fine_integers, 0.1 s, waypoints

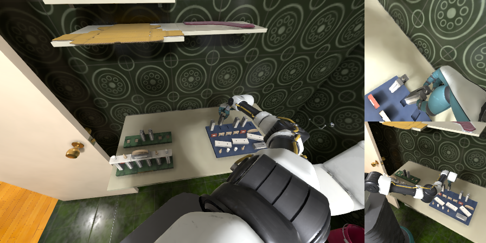R 384 -687 151, 1 0 -100, 98 -18 1, 19, tips 15 22 124, 15 69 125, 7 44 66, -10 40 59, -21 40 53. Base. Head -38 46. Camera 54 -58 764, 55 -43 -72, -62 -79 0
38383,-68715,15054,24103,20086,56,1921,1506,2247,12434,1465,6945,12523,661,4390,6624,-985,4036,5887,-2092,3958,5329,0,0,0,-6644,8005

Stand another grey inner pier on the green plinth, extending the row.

40984,-66029,21532,24028,20191,74,421,1710,4364,11884,1800,4937,11976,660,4440,6327,-981,4136,5695,-2101,4069,5157,-13,-35,1,-6561,8005
